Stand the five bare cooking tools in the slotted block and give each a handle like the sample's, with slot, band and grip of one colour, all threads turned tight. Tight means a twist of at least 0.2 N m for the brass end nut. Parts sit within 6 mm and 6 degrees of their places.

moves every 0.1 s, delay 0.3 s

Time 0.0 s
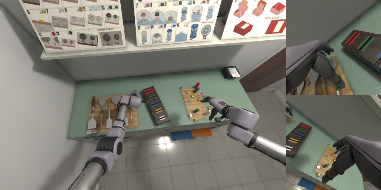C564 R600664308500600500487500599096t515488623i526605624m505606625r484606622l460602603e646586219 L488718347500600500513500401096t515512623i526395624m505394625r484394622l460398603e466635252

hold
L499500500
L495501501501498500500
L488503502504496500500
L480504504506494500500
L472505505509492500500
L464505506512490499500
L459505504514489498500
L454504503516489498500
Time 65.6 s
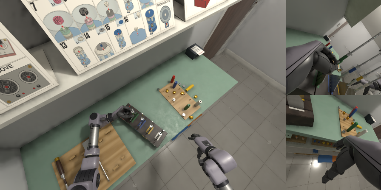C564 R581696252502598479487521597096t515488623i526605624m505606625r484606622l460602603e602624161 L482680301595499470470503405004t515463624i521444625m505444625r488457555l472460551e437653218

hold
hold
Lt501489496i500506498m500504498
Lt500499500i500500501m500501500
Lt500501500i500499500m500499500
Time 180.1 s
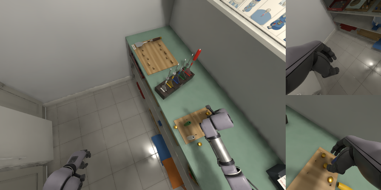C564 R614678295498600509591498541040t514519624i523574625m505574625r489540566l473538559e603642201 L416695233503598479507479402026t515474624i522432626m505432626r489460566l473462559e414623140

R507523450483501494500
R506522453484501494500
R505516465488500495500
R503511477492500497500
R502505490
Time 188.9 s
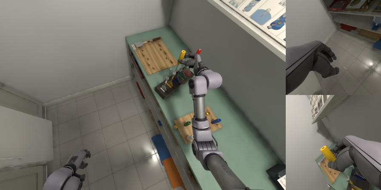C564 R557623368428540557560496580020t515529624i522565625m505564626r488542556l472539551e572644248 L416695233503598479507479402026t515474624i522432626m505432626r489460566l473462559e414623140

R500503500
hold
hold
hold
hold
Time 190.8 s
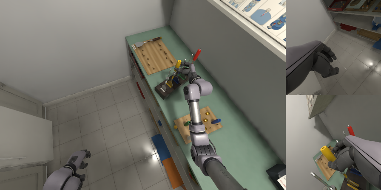C564 R557643368428540556560496580020t515529624i522565625m505564626r488542556l472539551e571647242 L416695233503598479507479402026t515474624i522432626m505432626r489460566l473462559e414623140

Rt501504499i500498499m500497499
R500500500t500499500i500501500m500501500r500499500l500499500
Rr500499500l500499500
Ri500501500m500501500
Rt500499500i500501500m500501500
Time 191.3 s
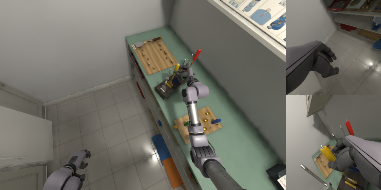C564 R557649368428540557560496580021t516529624i522565625m505564626r488543556l472540551e570648241 L416695233503598479507479402026t515474624i522432626m505432626r489460566l473462559e414623140

Rt500497500i500503500m500503500
Rt500493499i501507500m500508499r500499503l500499502
Rt500494500r500499505l500499505
Rm500505500r500500507l500500506
Ri500501500r500499506l500499505
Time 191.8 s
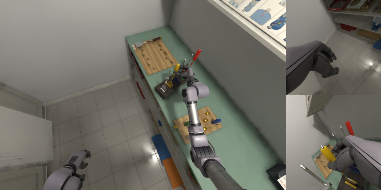C564 R557649368428540557560496580025t515526624i522567625m505567626r488542556l472539551e570648241 L416695233503598479507479402026t515474624i522432626m505432626r489460566l473462559e414623140

Rr500499505l500499504
hold
Rr500500502
hold
hold
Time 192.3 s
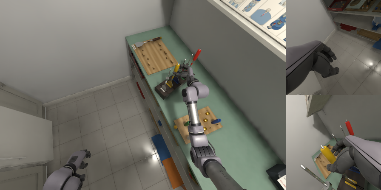C564 R557649368428540557560496580038t515520624i523573625m505574626r489540564l473537558e570648241 L416695233503598479507479402026t515474624i522432626m505432626r489460566l473462559e414623140

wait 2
R505498496
R510495491499500500500t500499500i500501501m500501500
R516494481498500498500
R518497470496500495500i500501500
R516505455492500490500
R512513445489500487500
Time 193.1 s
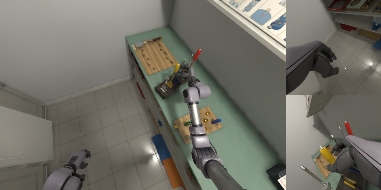C564 R560648366428541556561497580038t515520624i523574625m505574626r489540566l473537559e573648239 L416695233503598479507479402026t515474624i522432626m505432626r489460566l473462559e414623140

R509517440487500485500
R508518440487500484500
R508518440487500484500
R508519440487500484500
R509519441486500484500
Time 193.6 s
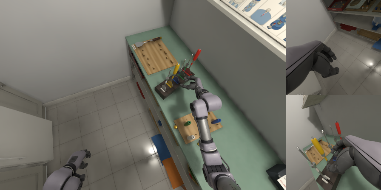C564 R567653342438561549561498579040t515519624i523575625m505575626r489540566l473537559e583650221 L416695233503598479507479402026t515474624i522432626m505432626r489460566l473462559e413623140

R508519440486500484500
R508520439486500483500
R508521438486500483500
R508521439486500484500
R508520441486500484500
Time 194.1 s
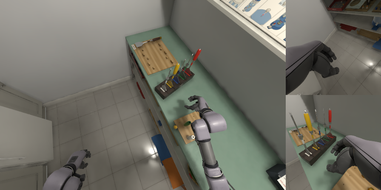C564 R573663310460586532561498579040t515519624i523575625m505575626r489540566l473537559e583650197 L416695233503598479507479402026t515474624i522432626m505432626r489460566l473462559e413623140

R508520441486500484500
R506519445487500485500
R505515459490500489500
R503509474494500493500
R502505487497500496500
